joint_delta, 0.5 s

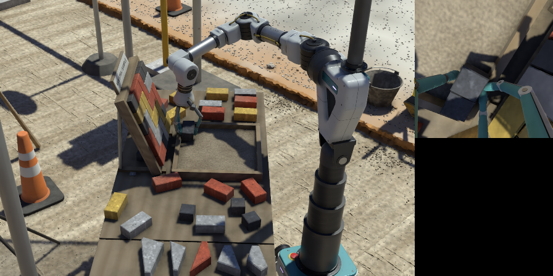R joints 83 73 -95 96 -97 74 -138, 498 -410 900, 9 -3 -100, 94 -32 9, 31, tips 0 -56 200, 5 1 198, -5 1 198. Torso joints 405. Base. Camera 931 1558 2288, -22 -79 -58, -96 27 0

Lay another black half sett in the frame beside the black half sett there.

R499500500500500499500524t500478498i507504498m493504498 B500500500
